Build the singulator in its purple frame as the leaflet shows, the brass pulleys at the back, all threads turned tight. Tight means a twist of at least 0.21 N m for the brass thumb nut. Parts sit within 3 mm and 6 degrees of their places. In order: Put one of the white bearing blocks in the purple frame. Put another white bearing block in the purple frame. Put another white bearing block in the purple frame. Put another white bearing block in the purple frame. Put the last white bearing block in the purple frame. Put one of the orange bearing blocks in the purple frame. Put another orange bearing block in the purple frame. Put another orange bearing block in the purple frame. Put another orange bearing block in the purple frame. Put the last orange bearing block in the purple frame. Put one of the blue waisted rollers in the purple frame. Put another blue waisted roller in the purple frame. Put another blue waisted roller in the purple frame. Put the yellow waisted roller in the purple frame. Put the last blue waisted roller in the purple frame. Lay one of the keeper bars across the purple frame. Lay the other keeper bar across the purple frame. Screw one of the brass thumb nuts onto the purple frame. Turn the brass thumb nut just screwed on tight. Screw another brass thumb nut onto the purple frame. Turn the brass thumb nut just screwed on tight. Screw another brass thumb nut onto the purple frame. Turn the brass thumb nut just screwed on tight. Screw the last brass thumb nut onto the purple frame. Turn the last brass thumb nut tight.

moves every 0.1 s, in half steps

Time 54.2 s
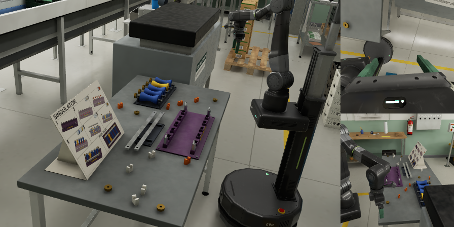C526 R628663846500600500502500600110e666570770

B515543487
B517548486
B519552485
B520556484
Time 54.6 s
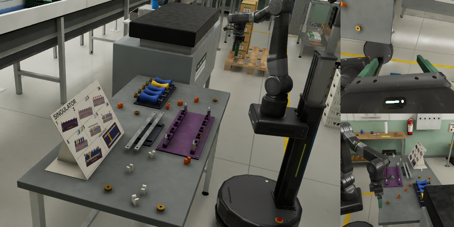C526 R624663827500600500506500600110e658570750

B522559482
B523562481
B523564481
B524566481
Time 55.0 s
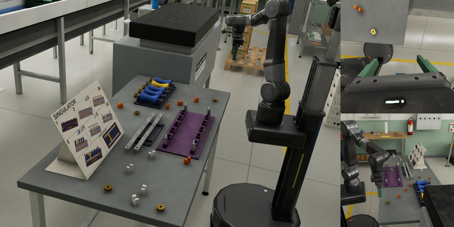C526 R618663806500600500511500599110e648570725

B524566481
B524566481
B524565481
B523564481
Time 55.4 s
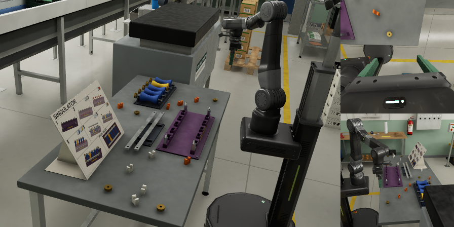C526 R609663779500600500518500598110e635570699

B522562482
B522559482
B520555483
B518551485
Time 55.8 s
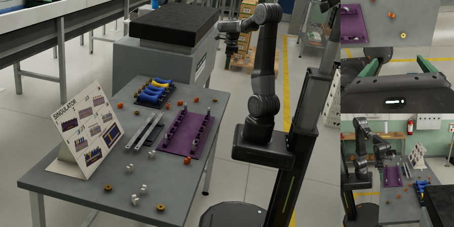C526 R601663758500600500523500597110e622570677

B517546487
B515541488
B513536489
B510530491
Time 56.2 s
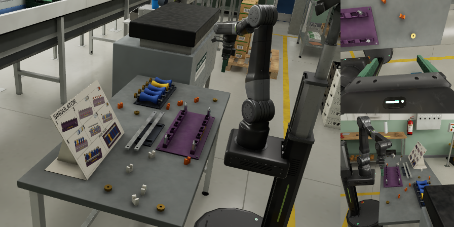C526 R595663743500600500526500596110e613570661

B508523493
B506517495
B504510497
hold
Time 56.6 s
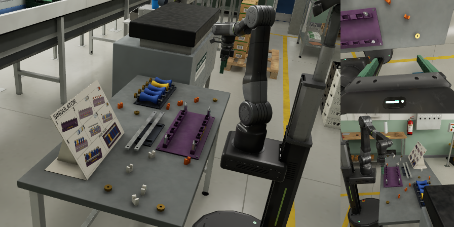C526 R592663738500600500528500596110e608570654

hold
hold
hold
hold
E503503
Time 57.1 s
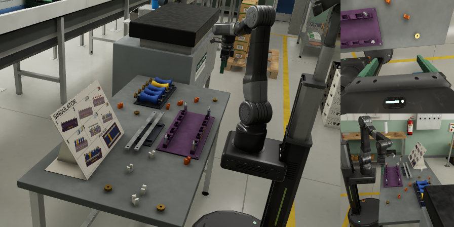C526 R593663739500600500528500596110e608570654

E517519
E538544
E553561
E551559
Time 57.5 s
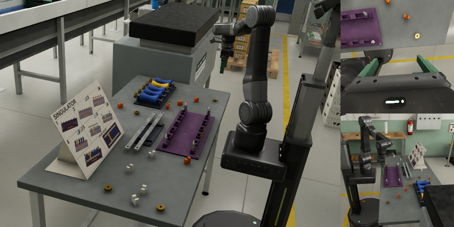C526 R593663739500600500528500596110e608570654

E533539
hold
hold
hold
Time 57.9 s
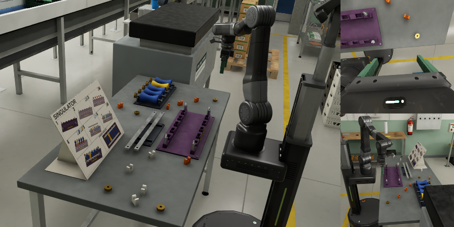C526 R593663739500600500528500596110e608570654

hold
hold
hold
R488504481500502500460
R476508459500504500460
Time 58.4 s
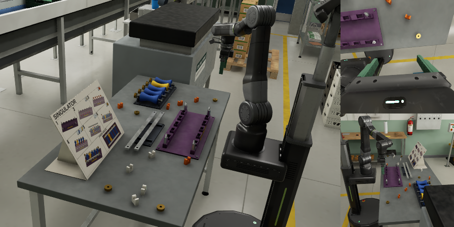C526 R591664736500600500529500596110e608570653

R460512435500506500460
R447518418500508500460
R442522411500508500460
R442522409500510500470
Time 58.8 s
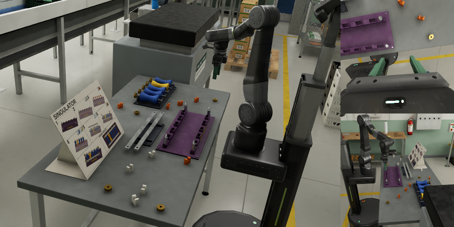C526 R581668721500600500533500594070e609568643

R442520409501510502500
R442520409501510502500
R442522409498510501500
R442522409498510501500
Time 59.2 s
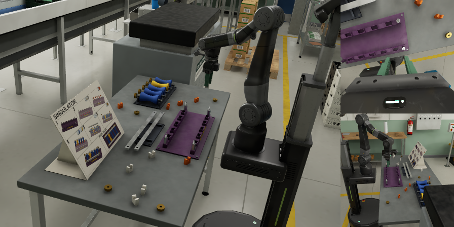C526 R566674698501600500542499591040e612567635

R440522409498510501500
R440520409499510502500
R440522409499510502500
R442522409498510501500
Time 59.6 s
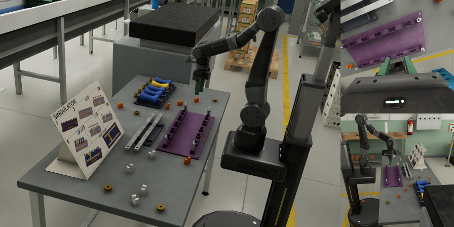C526 R554678678500600500549500587040e613567632

R440522409498510501500
R440522409499508502500
R440522409499508502500
R440522409498510501500
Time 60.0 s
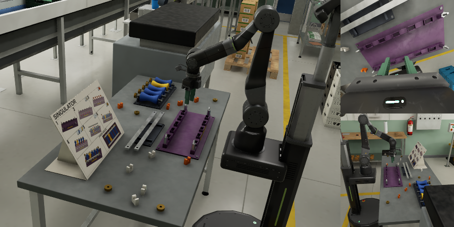C526 R542683660500600501554500584040e609567631

R440522409498510501500
R438520410499510502500
R440522409498510501500
R440522409498510501500
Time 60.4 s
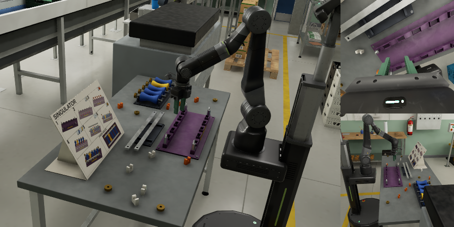C526 R528688638501600500561499579040e598568628

R438522410498510501500
R439522412498510501500
R441522411499510502500
R440522409499510502500
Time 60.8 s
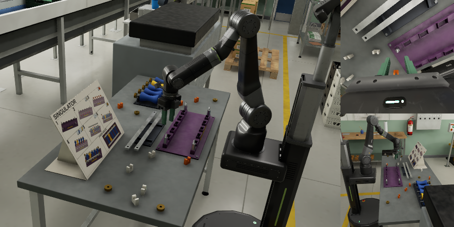C526 R515693618500600501567500574040e585572621

R440524409498510501500
R442532415498510501500
R455554432498510501500
R469576453498508501500
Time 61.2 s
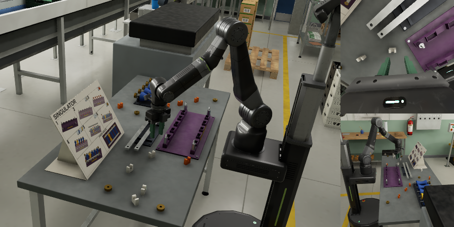C526 R504701602501600500572499570040e571579611

R483572476498506501500
R491554492501504502500
R498526501
R501506502
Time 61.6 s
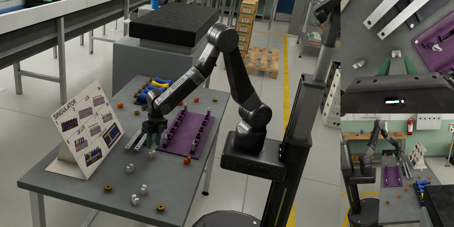C526 R502713598500600501574499567040e562585606

R503500503498500501500
hold
hold
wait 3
R502496501
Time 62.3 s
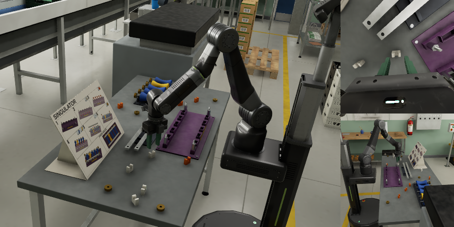C526 R502713599500600500574500567040e562585606

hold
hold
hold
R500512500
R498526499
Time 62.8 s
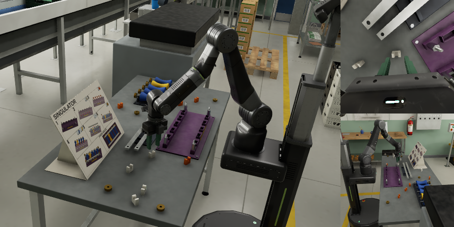C526 R502715599500600500574500567040e562585606

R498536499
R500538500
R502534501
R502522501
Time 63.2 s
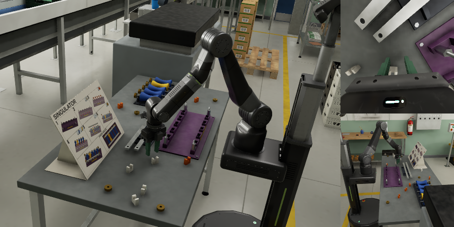C526 R501723598500600500574500567040e556589604

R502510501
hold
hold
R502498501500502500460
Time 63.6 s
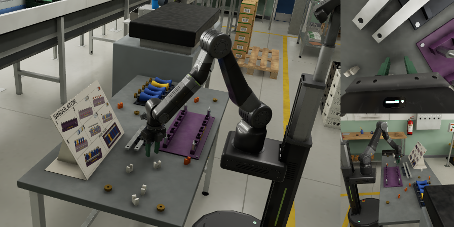C526 R501724598500600500574500567040e556590603

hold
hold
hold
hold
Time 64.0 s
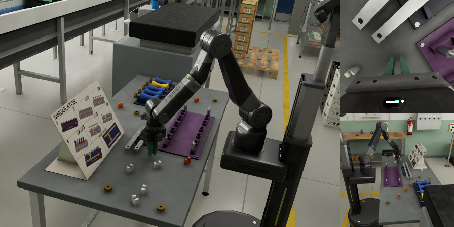C526 R501724598500600500575500567015e556590603

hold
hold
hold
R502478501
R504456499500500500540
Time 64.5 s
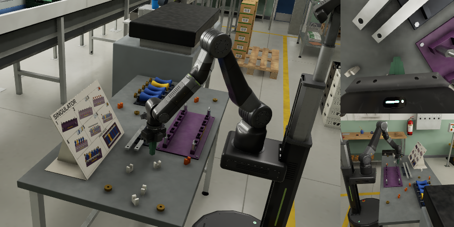C526 R501722598500600500575500567000e557589604

R508432483500508500500
R516424464500516500500
R527450436501520502500
R533486420500520500500
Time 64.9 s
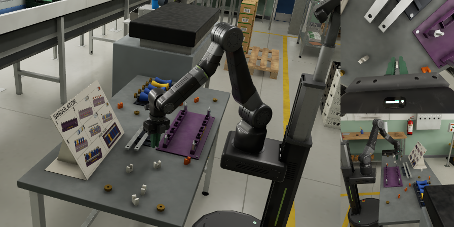C526 R504709590499600500581500559021e567583603

R527512436500516500500
R515524464500510500500
R507518488
hold
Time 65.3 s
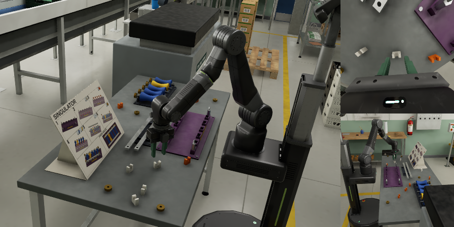C526 R508713580500600501586500552040e567585597

R502500501
hold
hold
hold
R501512498
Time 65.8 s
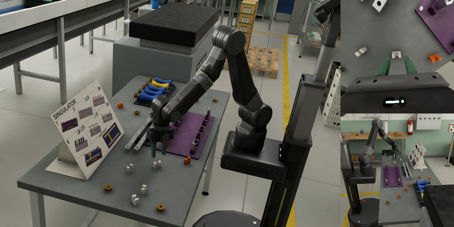C526 R508713580500600500586500552040e567585597

R501528496
R501540496
R501542498498502501500
R502534501
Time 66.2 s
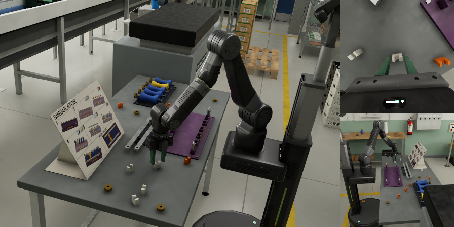C526 R508722579500600500586500551040e562589594

R503524503
R502512501
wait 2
R502498501500500500460
hold
